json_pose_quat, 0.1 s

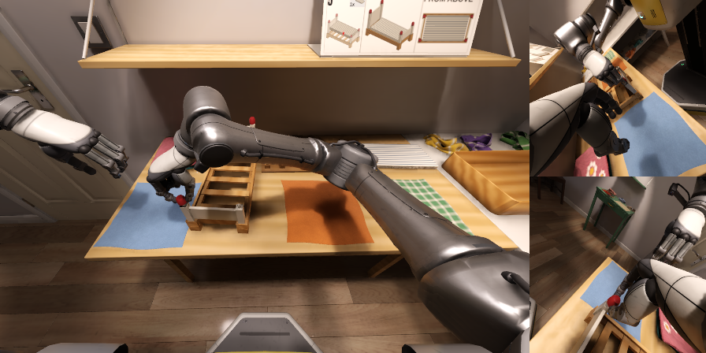R 408 212 925, -1 0 -100, -10 100 0, 6, tips 16 35 134, 18 66 135, 7 48 68, -11 46 60. L 445 395 982, 14 0 -99, -1 100 0, 49, tips 13 -18 134, 25 -84 135, 6 -83 135, -11 -84 131. Base. Head 0 45. Camera 135 3 1276, 70 0 -71, 0 -100 0
{"right": {"position": [0.408, 0.212, 0.925], "rotation": [0.003, 0.048, -0.999, -0.001], "gripper": 0.006, "thumb": [0.016, 0.035, 0.134], "index": [0.018, 0.066, 0.135], "middle": [0.007, 0.048, 0.068], "ring": [-0.011, 0.046, 0.060]}, "left": {"position": [0.445, 0.395, 0.982], "rotation": [0.072, -0.006, 0.997, -0.002], "gripper": 0.049, "thumb": [0.013, -0.018, 0.134], "index": [0.025, -0.084, 0.135], "middle": [0.006, -0.083, 0.135], "ring": [-0.011, -0.084, 0.131]}, "base": [0.000, 0.000, 0.000], "head": [0.001, 0.786]}

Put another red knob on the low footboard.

{"right": {"position": [0.408, 0.212, 0.924], "gripper": 0.000, "thumb": [0.016, 0.048, 0.130], "index": [0.019, 0.051, 0.130]}, "left": {"thumb": [0.014, -0.019, 0.134], "index": [0.025, -0.083, 0.135]}}
